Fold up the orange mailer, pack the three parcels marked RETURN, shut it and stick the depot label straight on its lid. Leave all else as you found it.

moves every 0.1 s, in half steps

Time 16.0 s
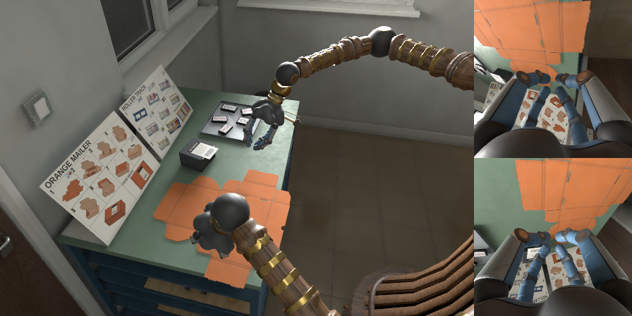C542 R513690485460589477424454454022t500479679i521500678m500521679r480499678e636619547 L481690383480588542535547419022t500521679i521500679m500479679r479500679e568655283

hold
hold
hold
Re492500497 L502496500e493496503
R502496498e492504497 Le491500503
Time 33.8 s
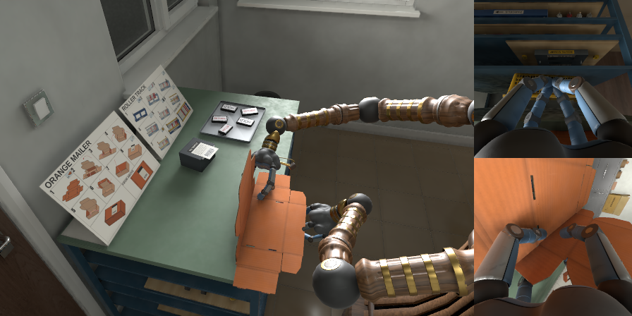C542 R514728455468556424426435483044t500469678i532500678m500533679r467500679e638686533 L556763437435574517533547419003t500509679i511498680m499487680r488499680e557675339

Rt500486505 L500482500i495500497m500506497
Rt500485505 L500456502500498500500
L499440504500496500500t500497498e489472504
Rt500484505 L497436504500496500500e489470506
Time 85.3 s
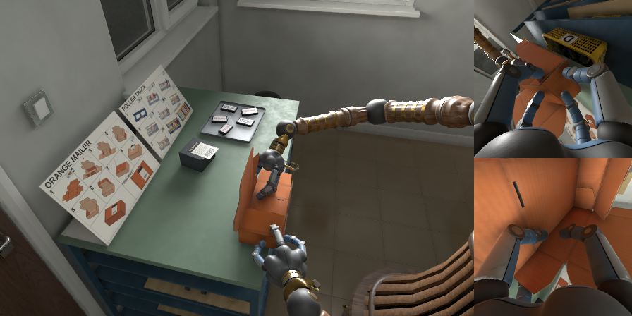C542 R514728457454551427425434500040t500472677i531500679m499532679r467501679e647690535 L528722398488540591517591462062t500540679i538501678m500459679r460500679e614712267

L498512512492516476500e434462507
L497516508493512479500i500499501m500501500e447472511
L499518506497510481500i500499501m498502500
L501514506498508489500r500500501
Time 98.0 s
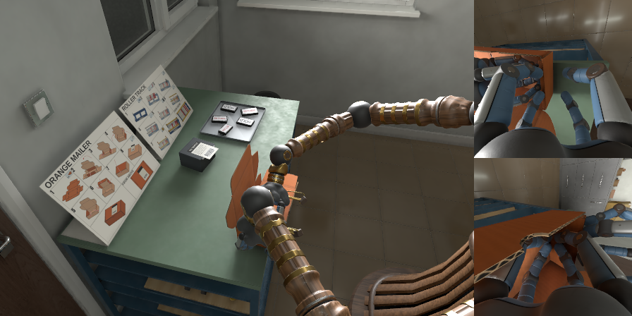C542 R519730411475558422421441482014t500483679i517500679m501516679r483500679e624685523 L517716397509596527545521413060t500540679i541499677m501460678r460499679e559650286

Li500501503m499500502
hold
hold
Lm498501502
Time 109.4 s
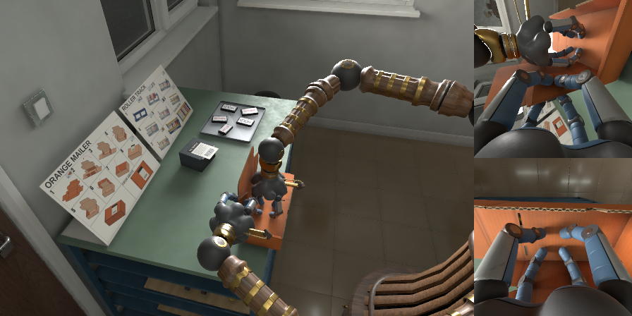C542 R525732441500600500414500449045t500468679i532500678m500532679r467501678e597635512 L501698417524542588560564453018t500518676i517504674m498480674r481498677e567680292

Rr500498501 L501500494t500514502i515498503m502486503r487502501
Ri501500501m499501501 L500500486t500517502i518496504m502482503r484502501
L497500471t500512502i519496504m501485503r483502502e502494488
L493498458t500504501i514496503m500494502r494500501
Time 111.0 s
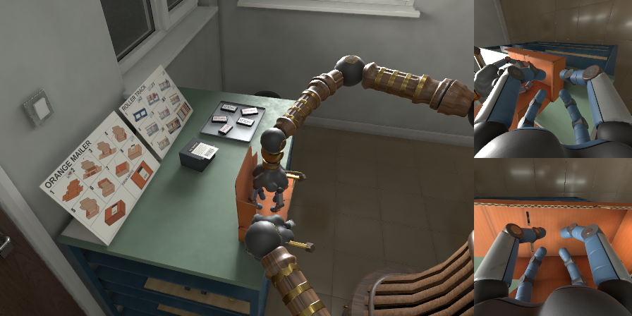C542 R526727446498600492414494449048t500467680i533500679m499534679r467499680e602633518 L526706392515583554552540425046t500533679i533500679m500467679r467500678e573660267

R525486577464502510500r500501499 L545506548464502510500
R525490579462502510500 L534506565464502510500e436426578
R525492577462502510500 L526508571466500508500e432424602
R524494575462502510500 L524508573466500510500
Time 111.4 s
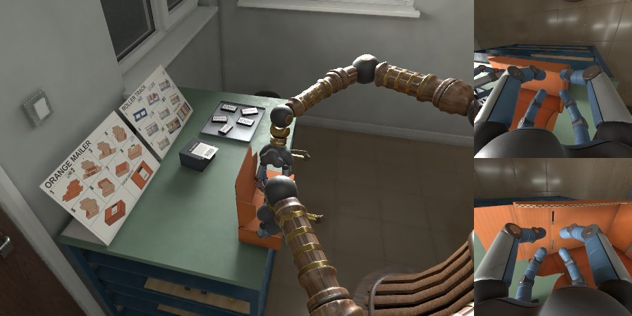C542 R531725461491594468415476454047t500467679i533500679m500533679r467500679e624643539 L532708403510594533550524417046t500533679i533500679m500467679r467500678e561644281

R524494573464502510500 L524506575466500510500
R524492573464502510500e589574535 L522506575466500510500t500499500i499500500m500501500
R523494571464500508500e583570524 L495508566470500507500t500495500i495500500m500505500r504500500
R517494568464500508500e567574509 L462506556477502504500
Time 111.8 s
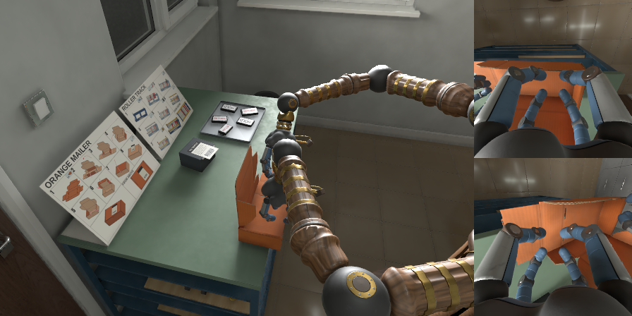C542 R536723478483579441417456465047t500467679i533500679m500533679r467500679e646658549 L533710420503600506549504413041t500530679i531500679m500469679r469500679e550632310

R488502561464502508500e530578489 L440518543486502502500r504500500
R453508551466502508500e485566471 L434534529491500503500t500497499i496500499m500504499r503500499
R429514537470500507500e445552456 L451556514496500501500t500499500i499500500m500501500r502500500
R417514524475500506500e418538446 L479578503t500501500
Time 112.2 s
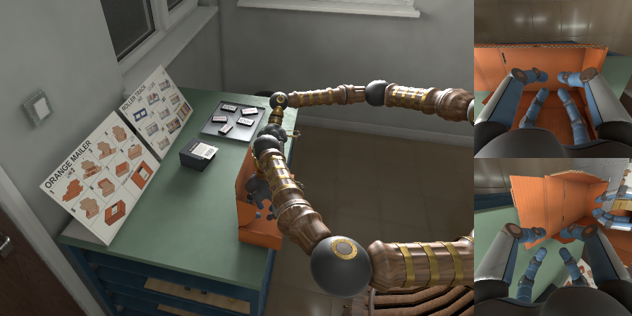C542 R524724489479560423420444478047t500467679i533500679m500533679r467500679e646673544 L521720426503600499548498413035t500527679i527500678m500473679r472500678e548634326

R415514512477500506500e407526438 L499576496t500501500
R419512500479502505500e404522431 L505550495
R428510484483502505500e411524424 L503526496
R451506451491502503500 L503520496
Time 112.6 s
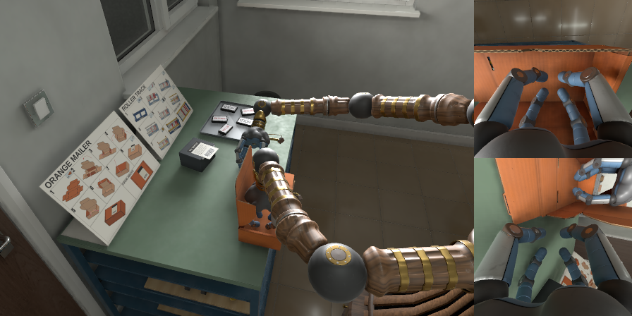C542 R507727488477547415422439488047t500467679i533500679m500533679r467500679e628678530 L521730426502600499548499412036t500528679i527500679m500472679r472500678e549641327

R475500429 L502520498
R492496450 L502520498
R499498482 L505522497
L503522496r499499501
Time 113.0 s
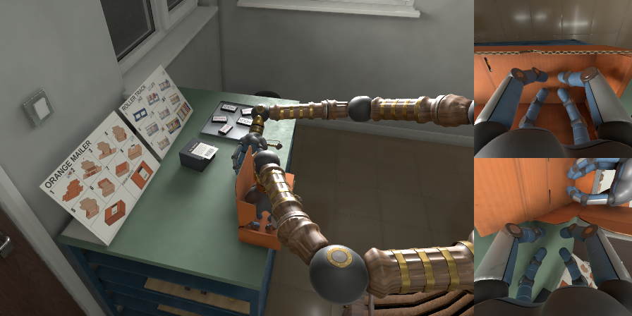C542 R506726480476547415422439488047t500467679i533500679m500533679r467500679e626681527 L521732426501600500548500412035t500527678i527500678m500473678r473501678e549642327

R498502498500500500500 L503522496t500500501r499499501
Li501500501m499498502
Lr499498502
R500496498 Lt500501501
hold
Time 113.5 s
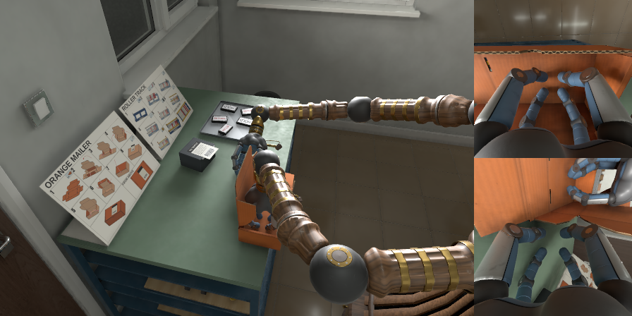C542 R505727480476547415422439488047t500467679i533500679m500533679r467500679e625681526 L521731426501600500548499412035t500527679i527500679m500473678r473501678e549643327

R501496496
R501496496 Lm499497502r498498502
hold
hold
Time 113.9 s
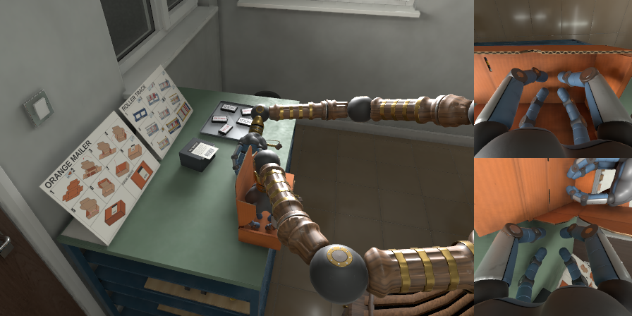C542 R505726479476547415422439488047t500467679i533500679m500533679r467500679e625681527 L521731426501600500548499412035t500527679i527500679m501473678r473501678e549642327

R503498496 Lr498497502
R517498493 Li502501501m498496502
R533500487 Lr497497502
R539502486500500502500
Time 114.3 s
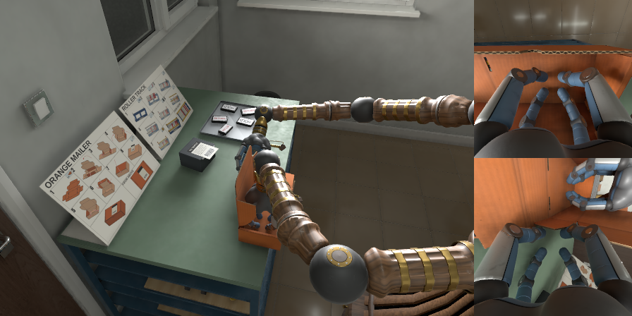C542 R510726478476547415422438488047t500467679i532501679m500533679r467500679e629683529 L521731426501600500548499413035t500527679i527500679m501473678r473501679e549642327

R539500484e535514518
R538500480i501498500 Lm498495502
R535500475502498500500i501497500 Lt500502501
R523500469 Lr496496502
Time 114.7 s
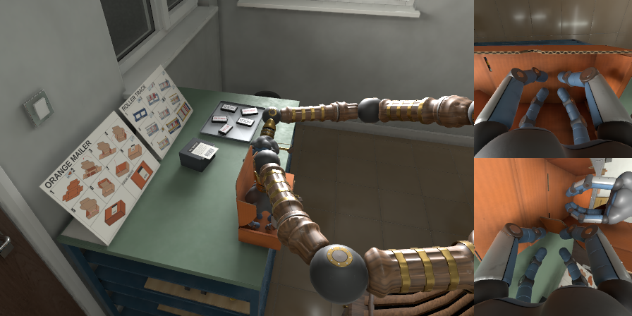C542 R517726474476547415423438488047t500467679i531501678m500533679r467500679e638686533 L521731426501600500548499413035t500527679i527500679m501473678r473501678e549643327

R512500466i503497501 L503524496500500498500
R500500464
R492500466
R487500467i504500501 Lm497494502
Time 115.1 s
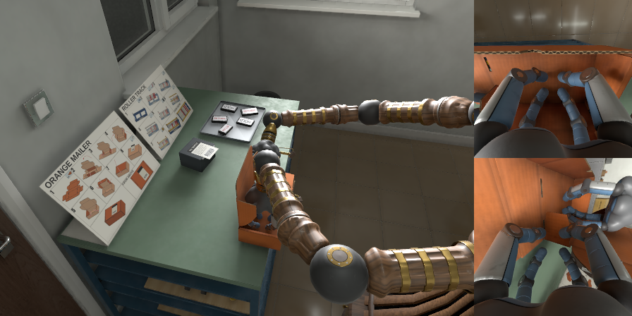C542 R517726466476547415423438487047t500467679i532498678m500533679r467500679e638688532 L521732426501600500549499413035t500527679i527500679m501473678r473501678e549643327

R488500465i503500501e482498489 Lm497494503r495496503
R492498466i503501502e485498491
R493498466e487502492 Li503501501
R493500466i502502501e488502490
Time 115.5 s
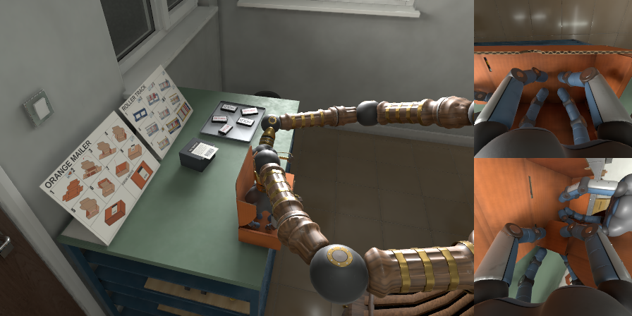C542 R515727459477547415423438487047t500467679i535498680m500533679r467500679e636688530 L521732426501600500549499413035t500527679i527500679m500473678r473501678e549643327

R493500468t500503500i497502500m500498500r502500500e488502490 Lm497494503r495495503
R493498481t500508500i490502499m500492500r508500500e489500492 Li503501502
Rt500512500i486501499m500489500r512500500e491500494 Lt500503502r494495503
R496500499t500512500i486501499m500488500r512500500 Lm497493504
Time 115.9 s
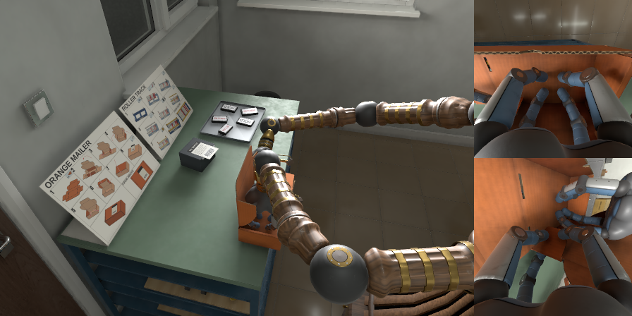C542 R514726456476547415423438487031t500476679i526499680m500527680r474500680e634688529 L521731426501600500549499413035t500527679i527500679m500473678r473500678e549643327

Rt500511500i500501499m501500500r509500500
R498500498t500501498i495501496m500494496r505500496
R498498498t500504495i487500491m500486491r513500491
R496498499t500508492i478500488m500479488r519500487 Lt500503501
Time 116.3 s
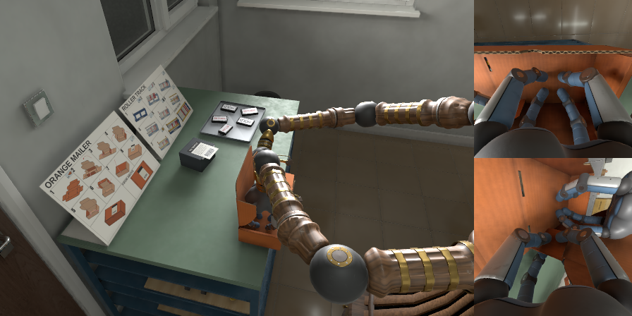C542 R513727456476547415423438487022t500482677i521500677m500523677r478500678e634688528 L521731426501600500548499413035t500527679i527500679m500473679r473500679e549643327

Rt500507495i485500492m500484491r516500490 Lm497492503r494496503
Rt500505497i489501494m501486492r514499491
Rt500505497i489501493m501485491r515499490 Lt500503501
Ri487501493r516499490 Lr493498503
Lm497491503
Ri488502492m501485491 Lr493499503
Ri488502492 Lm497491504
hold
Lr493500504
Li504500502
hold
Lr493501504
Ri488503492m502485491 Lm498491504
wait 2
Li504500501r492502503
hold
Ri487503492 Li504499501
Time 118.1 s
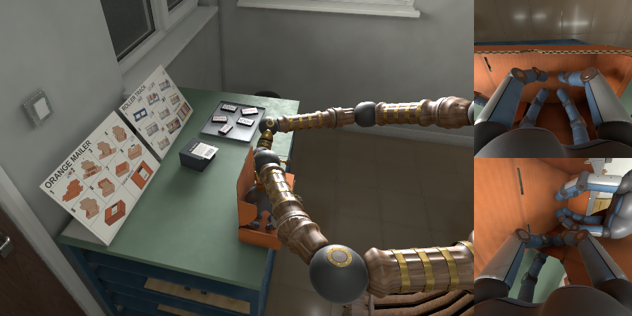C542 R513727456476547415423438487010t500487673i513499673m499517674r483501675e633688528 L521731426501600500548500412036t500528679i528500679m499473679r473499678e549643327

Lt500502502r492502504
Lm499491504r492503504
hold
Lm499491504
Lr492504504
Rt500504498i490503494m502489493r512499493
Rt500501499i497501498m501496498r504500498 Li501500501m499490504
R506498501t500499500i501500500m500501500r499500500
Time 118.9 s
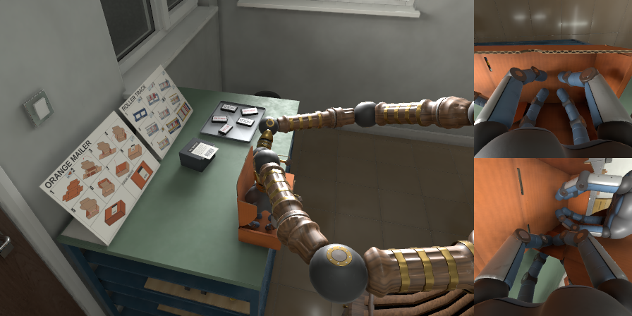C542 R513727456476547415423438487011t500487673i513499673m499517675r483501675e633688528 L521731426501600499548499412036t500528679i529500679m499472679r473499679e549642328

Rt500498500m500501500r499500500 Lt500502501m500490504r491505504
R506500501t500498500i502500500m500501499r499499499 Li500500501
R506500499t500497500i503500500m501501499r499499499
Rt500492501i508500501m502505500r494498500 Lr491505503
